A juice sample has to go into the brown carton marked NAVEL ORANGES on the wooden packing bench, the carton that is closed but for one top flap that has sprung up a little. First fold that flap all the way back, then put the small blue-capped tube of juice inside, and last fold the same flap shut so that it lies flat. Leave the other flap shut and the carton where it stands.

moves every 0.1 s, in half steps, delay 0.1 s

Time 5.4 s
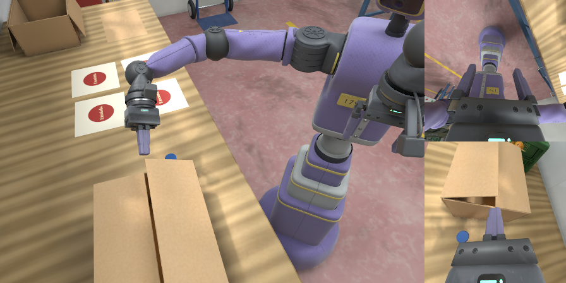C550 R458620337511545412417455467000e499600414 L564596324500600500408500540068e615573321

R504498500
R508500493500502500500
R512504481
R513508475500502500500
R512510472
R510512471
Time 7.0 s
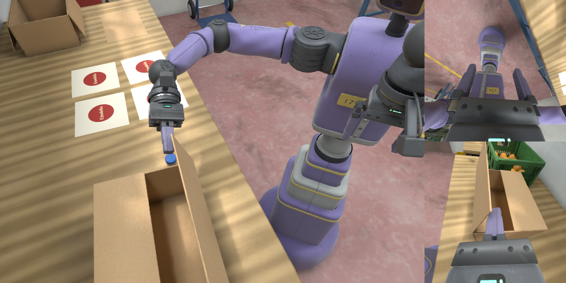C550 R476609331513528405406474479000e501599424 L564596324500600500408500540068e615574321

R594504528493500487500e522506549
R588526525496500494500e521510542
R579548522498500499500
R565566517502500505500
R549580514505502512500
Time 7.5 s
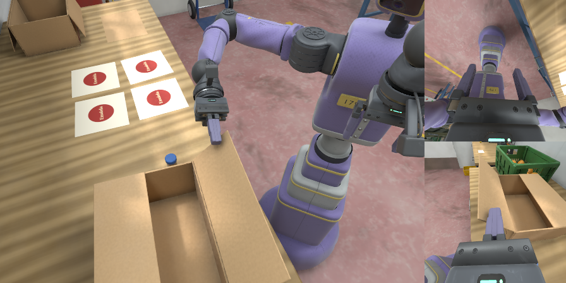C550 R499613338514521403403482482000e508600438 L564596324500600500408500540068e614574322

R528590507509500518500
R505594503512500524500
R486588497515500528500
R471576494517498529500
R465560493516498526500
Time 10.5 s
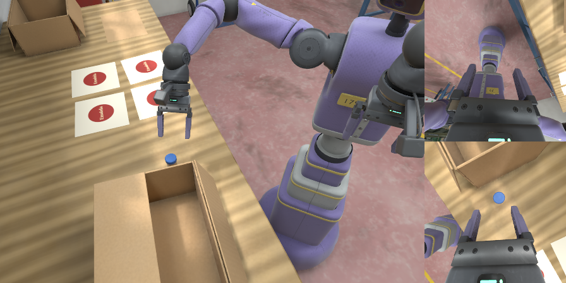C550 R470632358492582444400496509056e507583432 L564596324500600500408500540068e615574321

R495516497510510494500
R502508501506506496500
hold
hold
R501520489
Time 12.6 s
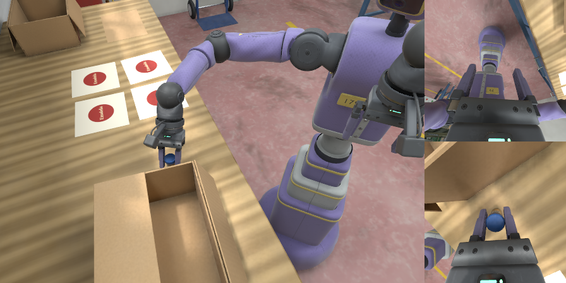C550 R467650348493587451401500515029e500606420 L564596324500600500408500540068e615574321

hold
hold
hold
hold
R505498503
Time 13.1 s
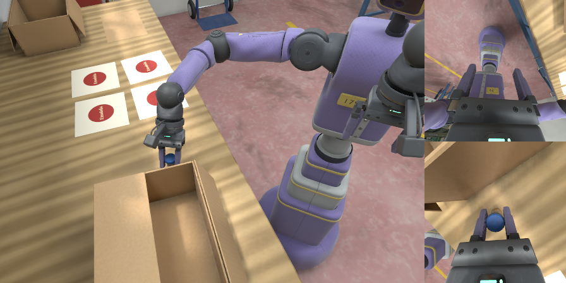C550 R467650348493587451401500515028e500606420 L564596324500600500408500540068e615573321

R505494503
R504468506
R505438507
R509412505499498502500
R509396500
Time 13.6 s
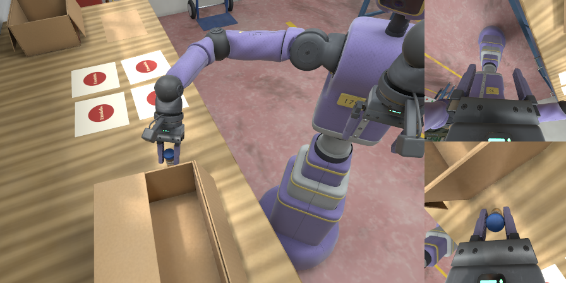C550 R467643349493587451401500515028e500604421 L564596324500600500408500540068e615573321

R512390490500498500500
R515392479
R520398461500496500500
R525406446
R531426426500496500500
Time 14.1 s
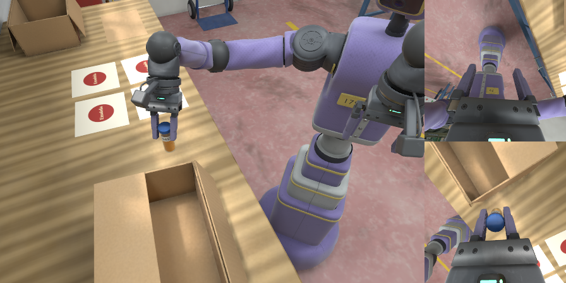C550 R469614344494587450401500513029e498606406 L564596324500600500408500540068e615574321

R532450411
R531488404499496502500
R529522403
R520540421497498501500
R516542443497498501500
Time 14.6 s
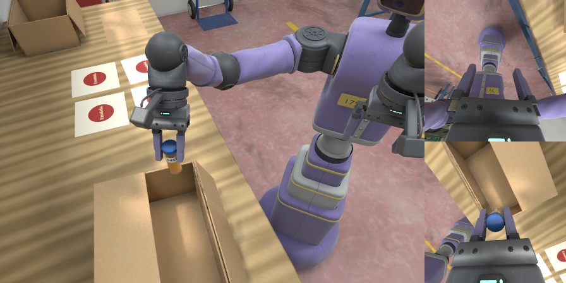C550 R476606320495587451400500510029e503599381 L564596324500600500408500540068e615573321

R510528471
hold
hold
R505500503
hold
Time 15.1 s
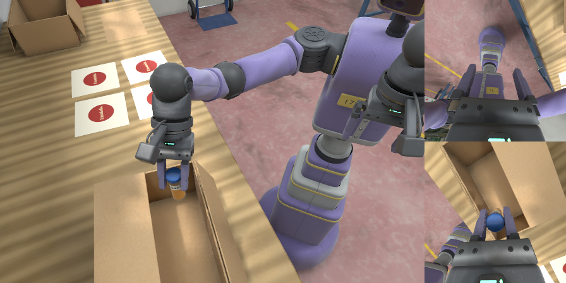C550 R478612312495586450400500509029e505601377 L564596324500600500408500540068e615573322

hold
hold
hold
R501526503
R497554501
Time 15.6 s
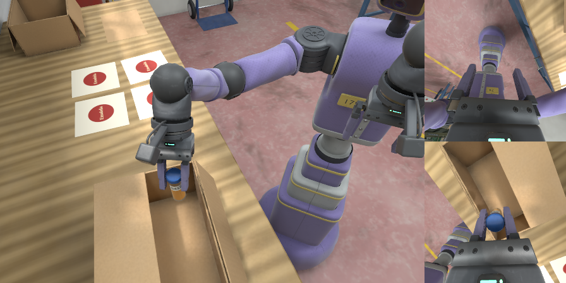C550 R478613311495586450400500509029e505602377 L564596324500600500408500540068e615573321

R496568500
R497576501e498536513
R497580501e499532511
R496578500
R497568501
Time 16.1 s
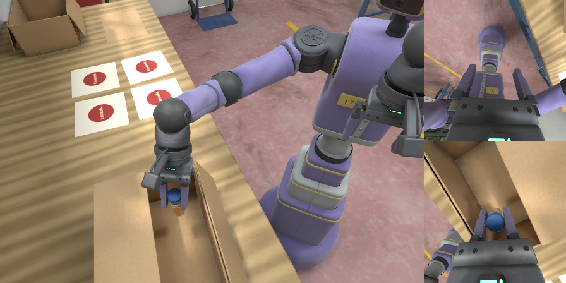C550 R475634311496586450400500509029e504613381 L564596324500600500408500540068e615573321

R499558502
R501542503
R501530503
R504522502
R504516502
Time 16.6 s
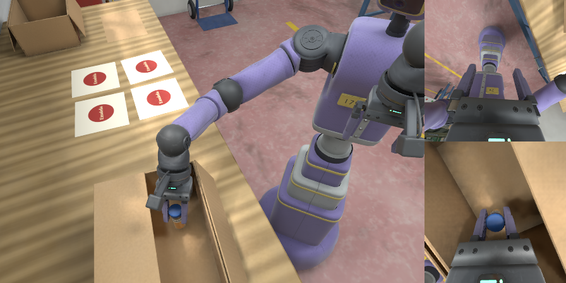C550 R474647310496586450400500509029e505617382 L564596324500600500408500540068e615573321

R503506504
hold
hold
R503500504500500500517
hold
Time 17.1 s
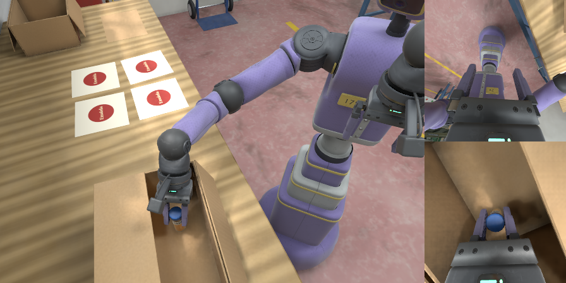C550 R474649310496586450400500509029e505618382 L564596324500600500408500540068e615573321

R505500503
hold
hold
hold
R504492502
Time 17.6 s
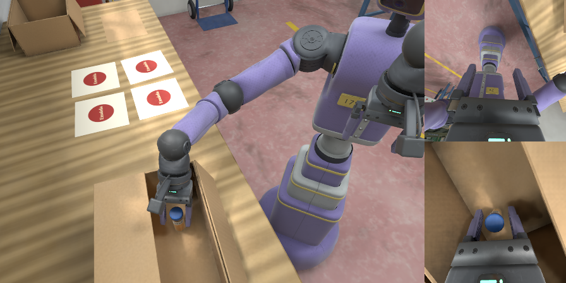C550 R474649310496586450400500509046e506618382 L564596324500600500408500540068e615573321

R505470503
R507442504
R511418505
R515404505
R515408505
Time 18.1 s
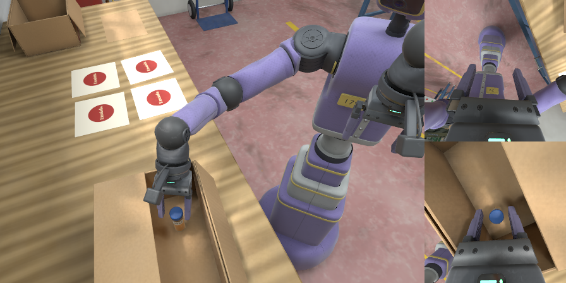C550 R475635311495586450400500509046e504612381 L564596324500600500408500540068e615573321

R515424505
R512456504
hold
hold
hold
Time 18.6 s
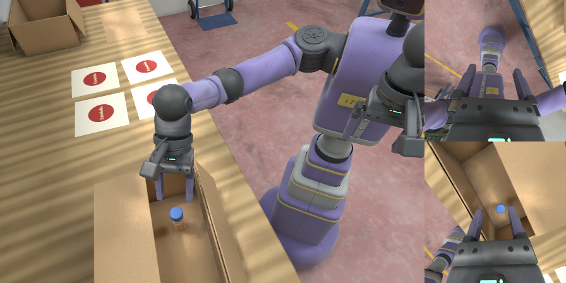C550 R477622311496586450400500509046e504607379 L564596324500600500408500540068e615573321

R511490514497492505460
R516482526496484512460
R520476540495478515460e484504541
R524476546491474518466
R523480548490470520500
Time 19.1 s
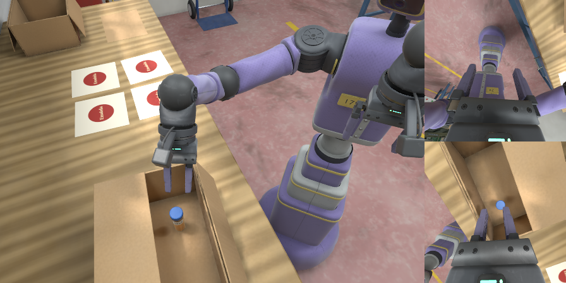C550 R480618317494584446401491496013e501609389 L564596324500600500408500540068e615573321

R521482547491468522500
R518488543491468522500
R517494542492470521500
R515500541492470521500
R513504540490470520500
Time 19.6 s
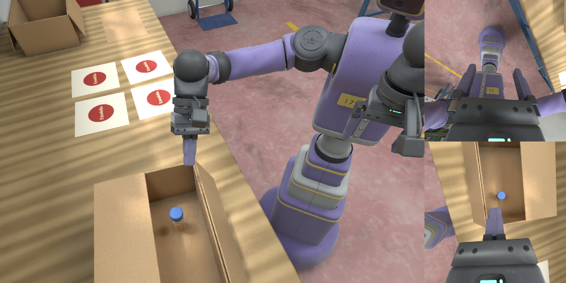C550 R484615328494578438408471472000e499610403 L564596324500600500408500540068e615573321

R511508539490470520500
R510512537492468521500
R512516533491468522500e516410575
R511520530491468522500e525398562
R506522532492472521500
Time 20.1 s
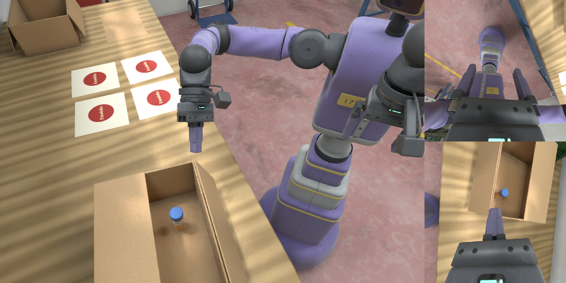C550 R487618337499572430428451451000e501596424 L564596324500600500408500540068e615574321

R505526530492472521500
R502528526489470521500
R504532522491468522500
R504534518491468522500
R503536515492470521500
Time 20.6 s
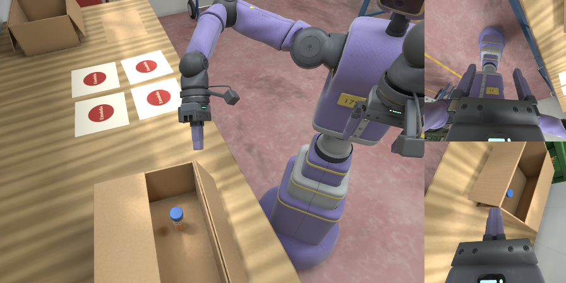C550 R487627345506565424459432439000e506588433 L564596324500600500408500540068e614574321

R503538511492470521500
R503540508491468522500
R501540507493468523500
R501540503493470523500
R501540498491472522500
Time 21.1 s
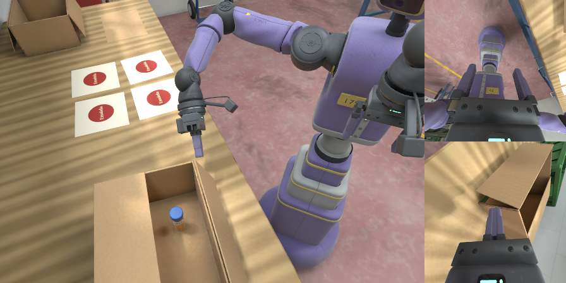C550 R487637347516561422489423437000e505593432 L564596324500600500408500540068e615574321

R501538498492474521500
R501528498495480515500
R503518499497486510500
R503506499
R504500500499498502500
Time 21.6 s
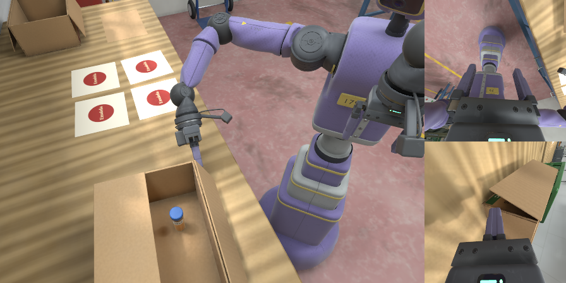C550 R487647346523559422515419443000e503598428 L564596324500600500408500540068e615574321

hold
hold
R505508489
R510518476
R513520471
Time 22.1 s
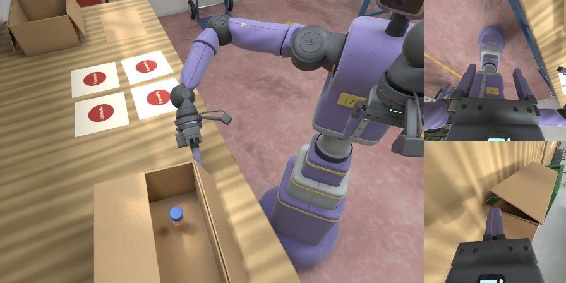C550 R487648344523559422515419443000e502600426 L564596324500600500408500540068e615574321

R513520471
R513520471
R515518474
R527502491497500501500
R541484507493498501500
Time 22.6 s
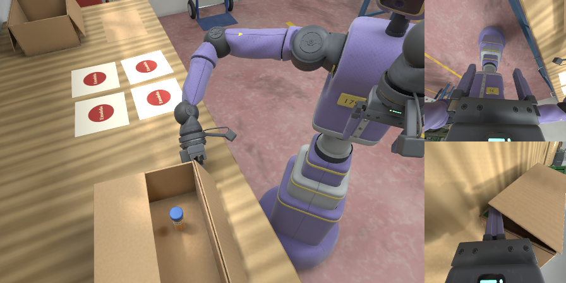C550 R490654336523559422515419443000e500604421 L564596324500600500408500540068e615573321

R548470516493498501500
R550456516494498499500
R549438514492498498500
R546422512490500497500
R533408510491502495500
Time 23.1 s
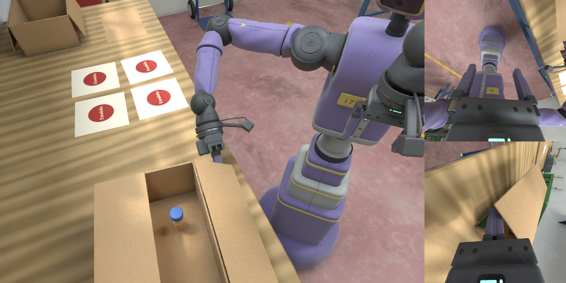C550 R503642339524553419516415450000e504595430 L564596324500600500408500540068e615574321

R518400505494504495500
R495400497496506494500
R473404491500506491500
R449416485501508489500
R430432478504512488500
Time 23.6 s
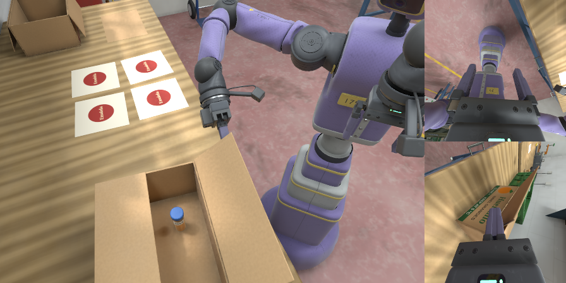C550 R503618339523549416509413451000e506590434 L564596324500600500408500540068e614574321

R417454473506514488500
R410476474508518484500
R407504475511520483500
R413528476514522482500
R430546478516522481500
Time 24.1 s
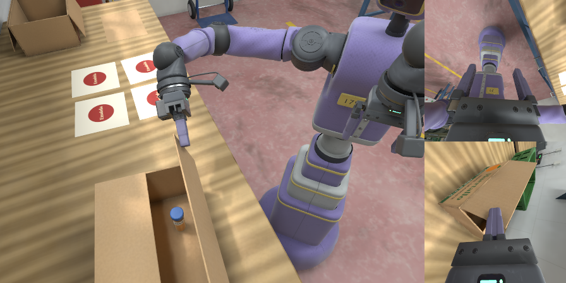C550 R479609332519552417490417445000e499602418 L564596324500600500408500540068e615574321

R447554484515522483500
R466552492514518487500
R482544495509514491500
R494532499505508496500
R501520503
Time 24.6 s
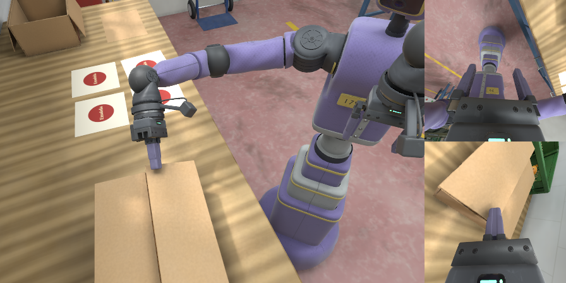C550 R466622328513560421469427439000e498607405 L564596324500600500408500540068e615573321

R503514504
R504506502
R504490502
R505478503
R506482501
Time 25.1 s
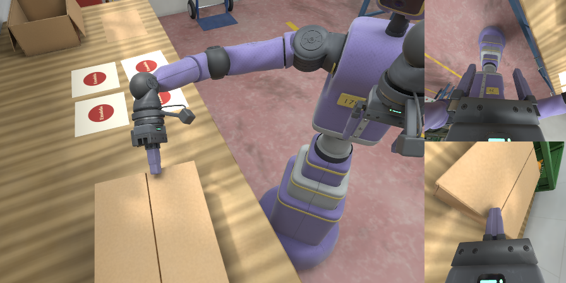C550 R465625328513560421468428439000e498608405 L564596324500600500408500540068e615573321

hold
hold
hold
R502470514502500501540
R499440529503498499540
